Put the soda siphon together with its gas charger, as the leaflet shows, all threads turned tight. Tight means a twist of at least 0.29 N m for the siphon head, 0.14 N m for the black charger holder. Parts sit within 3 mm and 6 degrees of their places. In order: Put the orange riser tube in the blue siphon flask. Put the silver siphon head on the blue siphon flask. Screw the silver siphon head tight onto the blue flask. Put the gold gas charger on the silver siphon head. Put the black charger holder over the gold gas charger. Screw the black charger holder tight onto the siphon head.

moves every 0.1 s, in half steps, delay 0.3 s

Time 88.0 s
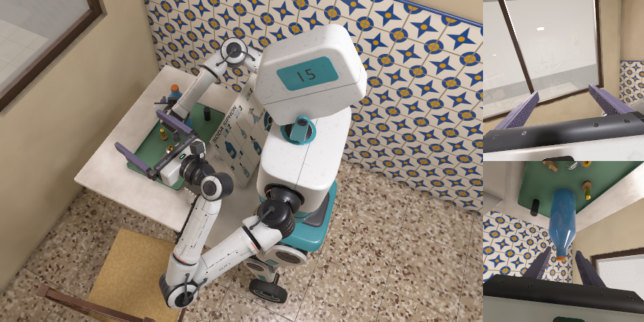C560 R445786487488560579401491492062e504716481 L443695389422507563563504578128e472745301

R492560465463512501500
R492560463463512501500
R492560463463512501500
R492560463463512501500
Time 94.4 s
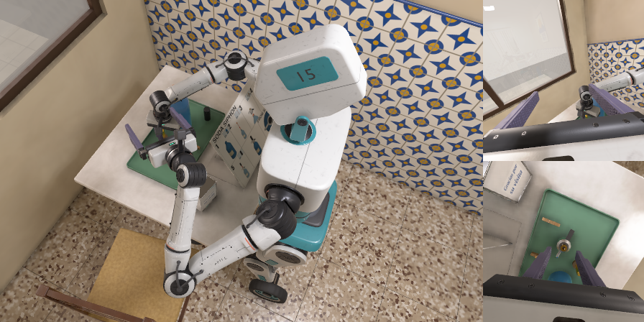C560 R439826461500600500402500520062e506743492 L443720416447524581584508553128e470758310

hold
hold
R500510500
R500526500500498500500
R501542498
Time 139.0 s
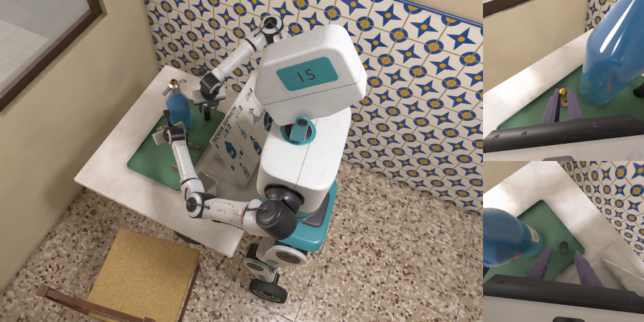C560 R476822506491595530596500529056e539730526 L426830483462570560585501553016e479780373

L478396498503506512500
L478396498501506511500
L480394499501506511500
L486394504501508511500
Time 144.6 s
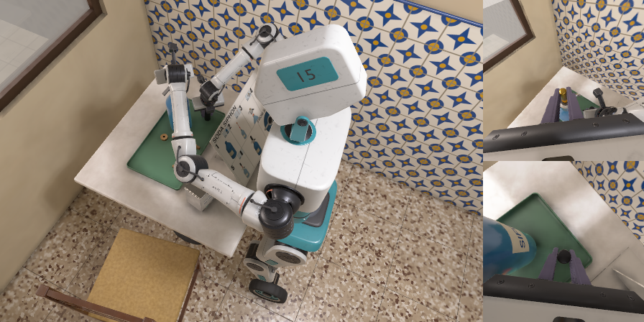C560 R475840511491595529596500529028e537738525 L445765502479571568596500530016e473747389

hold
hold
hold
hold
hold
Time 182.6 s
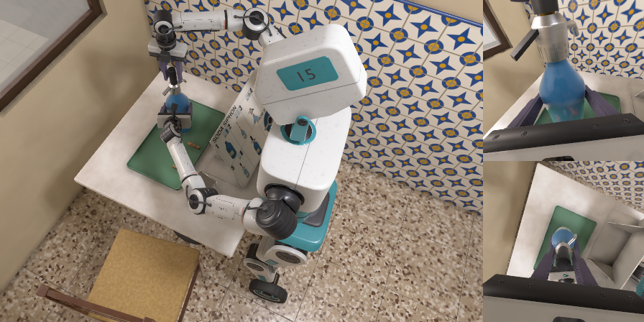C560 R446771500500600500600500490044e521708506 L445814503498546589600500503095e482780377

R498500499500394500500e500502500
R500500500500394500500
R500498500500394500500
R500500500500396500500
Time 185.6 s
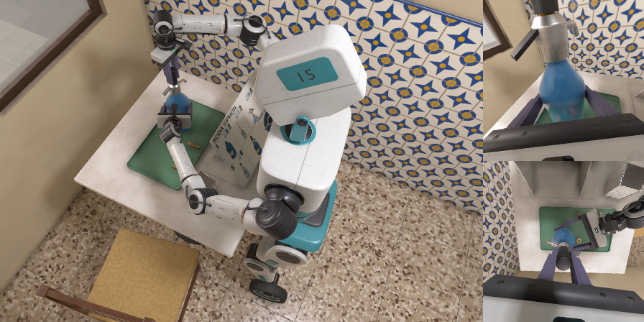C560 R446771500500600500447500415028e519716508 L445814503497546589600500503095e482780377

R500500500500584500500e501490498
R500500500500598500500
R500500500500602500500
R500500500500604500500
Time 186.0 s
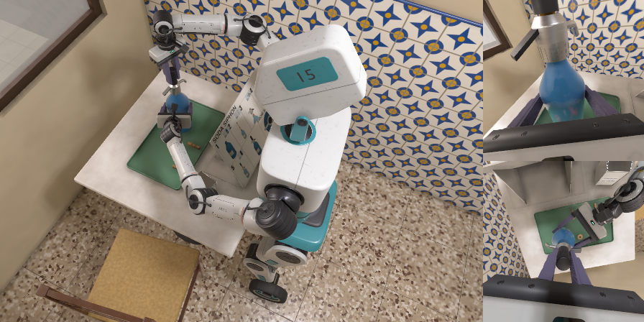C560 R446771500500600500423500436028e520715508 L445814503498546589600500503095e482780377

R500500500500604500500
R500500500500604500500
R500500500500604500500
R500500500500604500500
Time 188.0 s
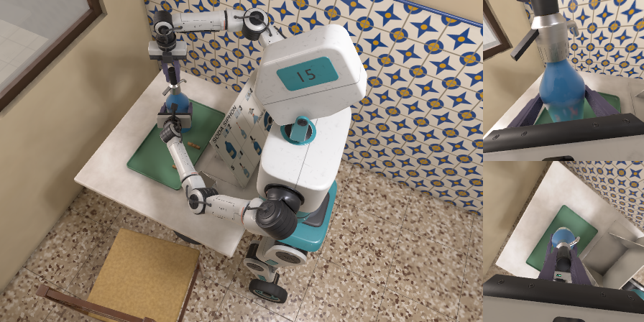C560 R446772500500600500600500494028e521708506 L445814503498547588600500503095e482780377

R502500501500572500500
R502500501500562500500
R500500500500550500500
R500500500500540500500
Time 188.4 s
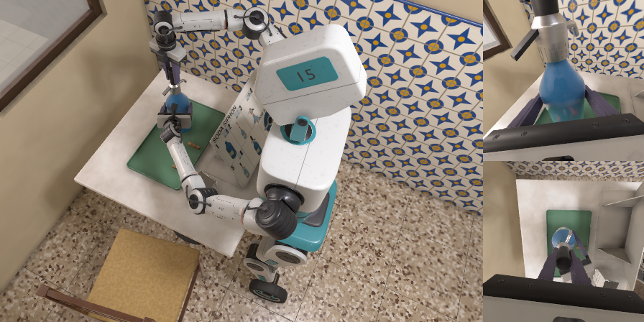C560 R446772500500600500581500441028e521707506 L445814503498546589600500502095e482780377

R498500499500530500500
R500500500500524500500
R500500500500518500500
R500500500500514500500
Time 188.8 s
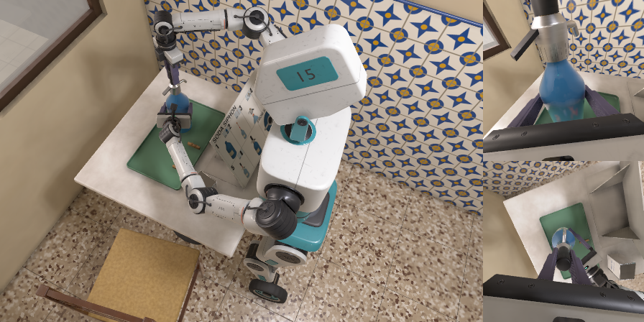C560 R446772500500600500558500419028e521706506 L446814503499546589600500501095e482780377

hold
hold
R500500500500504500528 L498500499500496500532
hold
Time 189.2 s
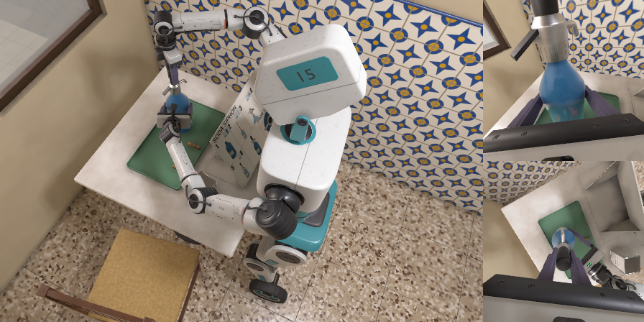C560 R446772500500600500551500414028e521706506 L446814503499546589600500501095e482780377

hold
hold
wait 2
R498498499500502500500 L498500499
R498484499 L500494487
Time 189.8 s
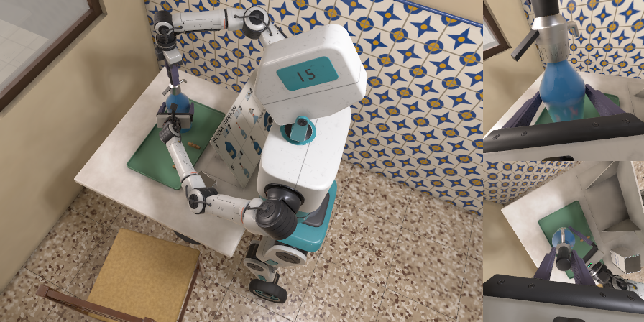C560 R446772500500600500550500413049e521706506 L445813503499546589600500502119e482780377

R500468500 L501486473
R500446500e500474484 L502476453e492518450
R500432500 L503466438
R504430498 L504458424
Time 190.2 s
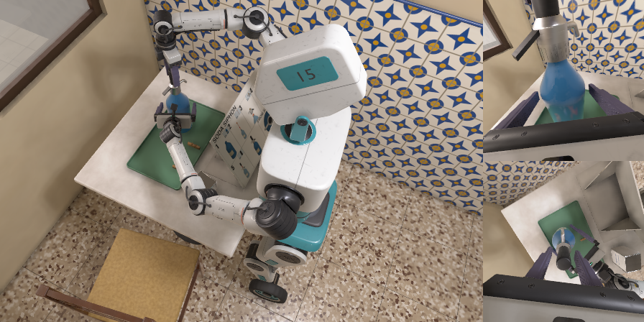C560 R446771500500600500549500413056e521706505 L445813502498546589600500503127e481781375

R511438496 L502452420
R523456493 L502450433
R540476488 L503450451
R552490486 L502460468
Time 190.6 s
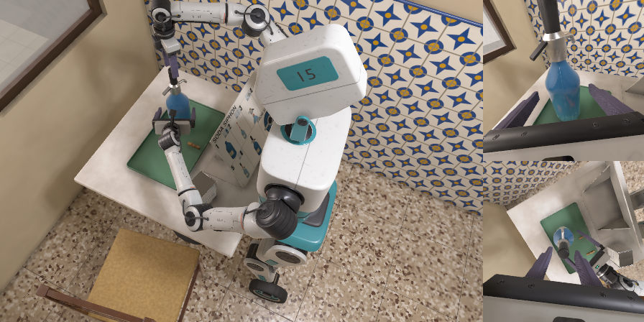C560 R446757500500600500549500413056e521700502 L446806489497546589600500503127e479784361

R559496483 L501472480
R548500485 L500486490500500500500
R532500489
R515502494
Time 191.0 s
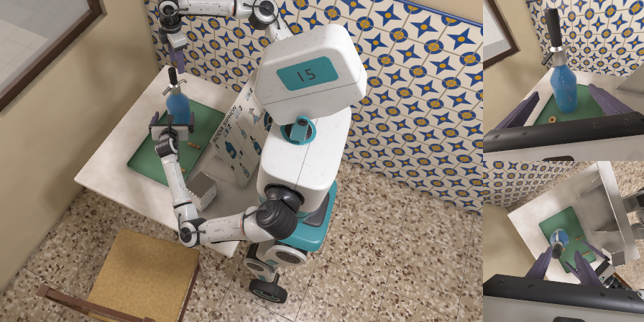C560 R454751497499600501549501413056e528695506 L446796477497546589600500503127e476783350

hold
R500500500
hold
hold
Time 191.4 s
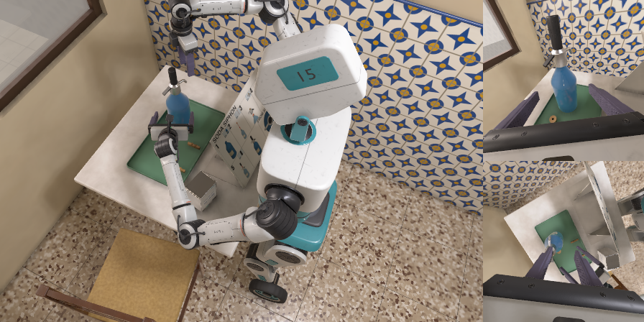C560 R462751495499600500549501413056e535694510 L446794476497547588600500503127e475783349

hold
hold
hold
hold
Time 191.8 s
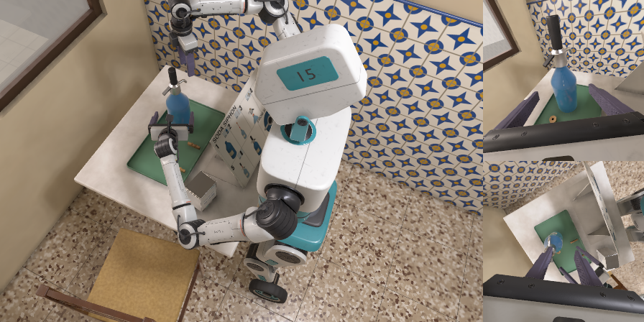C560 R462751495500600500549500413056e534694510 L446794476497546589600500503127e475783349

hold
hold
hold
hold
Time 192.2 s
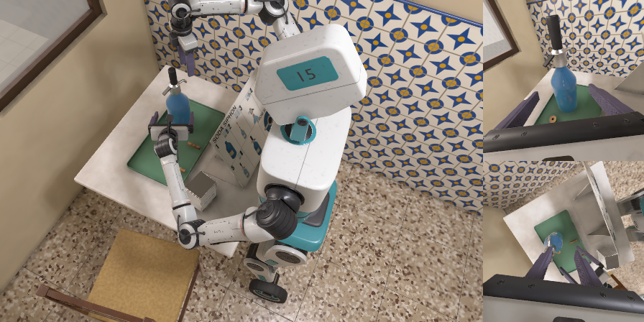C560 R462751495500600500549500413056e534694510 L446794476497546589600500503127e475783349

done
